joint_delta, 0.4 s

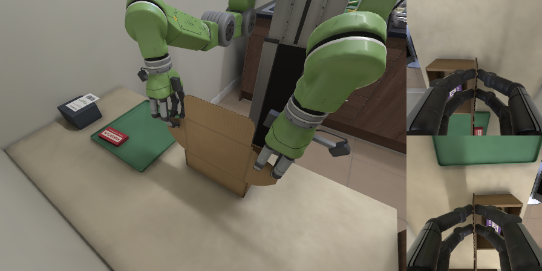R joints -2 4 80 30 130 146 -53, 564 -147 192, 2 14 -99, -100 1 -2, 0, tips 18 -7 145, 18 6 144, -18 6 144, -18 -7 144. L joints -4 4 79 32 67 -147 -113, 564 133 194, 3 -13 -99, 100 2 3, 0, tips 18 9 145, 18 -3 144, -18 -5 143, -18 8 144. Torso joints 676. Base. Camera 847 158 542, -57 -41 -71, -57 82 -2

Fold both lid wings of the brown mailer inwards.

R497446506576484517633500t500520489i500472483m500471482r500529482 L496435556515470534615501t500480489i500529480m500525485r500473484 B500500500
